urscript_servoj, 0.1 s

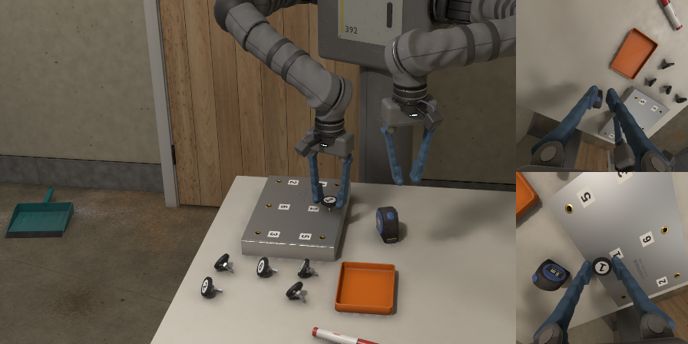R joints 95 -4 -112 79 -104 81 -127, 488 117 871, 1 0 -100, 7 -100 0, 40. L joints 105 55 -105 97 -115 105 -127, 541 329 1006, 0 0 -100, 70 -71 0, 18. Camera 1888 979 1776, -71 -54 -45, -58 81 -5
servoj([1.6572, -0.0750, -1.9622, 1.3748, -1.8121, 1.4214, -2.2119]) # right
rq_move(172) # right
servoj([1.8394, 0.9557, -1.8339, 1.6968, -2.0016, 1.8257, -2.2192]) # left
rq_move(219) # left

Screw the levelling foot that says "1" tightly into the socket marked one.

servoj([1.6356, -0.0695, -1.9339, 1.3701, -1.8524, 1.4576, -1.6042]) # right
rq_move(191) # right
